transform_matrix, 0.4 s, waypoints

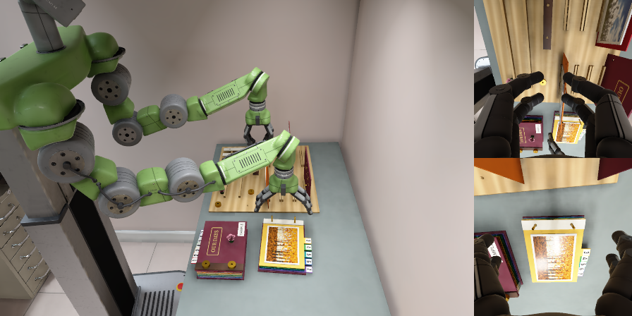R 607 -30 106, 0 0 -100, 98 -19 0, 126, tips 18 -88 137, 18 88 137, -18 88 137, -18 -88 138. L 557 247 200, 0 0 -100, 99 -12 0, 27, tips 19 21 147, 18 -21 147, -18 -22 147, -18 22 147. Base. Camera 465 -847 904, 0 82 -57, 100 -5 -7
right matrix: 0.188 0.982 -0.004 0.607 0.982 -0.188 -0.002 -0.030 -0.003 -0.004 -1.000 0.106; gripper: 0.126; thumb: 0.018 -0.088 0.137; index: 0.018 0.088 0.137; middle: -0.018 0.088 0.137; ring: -0.018 -0.088 0.138
left matrix: 0.124 0.992 -0.001 0.557 0.992 -0.124 -0.001 0.247 -0.001 -0.001 -1.000 0.200; gripper: 0.027; thumb: 0.019 0.021 0.147; index: 0.018 -0.021 0.147; middle: -0.018 -0.022 0.147; ring: -0.018 0.022 0.147
base: 0.000 0.000 0.000

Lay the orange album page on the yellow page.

right matrix: 0.188 0.982 -0.004 0.607 0.982 -0.188 -0.001 -0.030 -0.002 -0.004 -1.000 0.106; index: 0.018 0.089 0.137
left matrix: 0.134 0.991 -0.002 0.561 0.991 -0.134 -0.004 0.248 -0.005 -0.001 -1.000 0.199; index: 0.018 -0.022 0.147
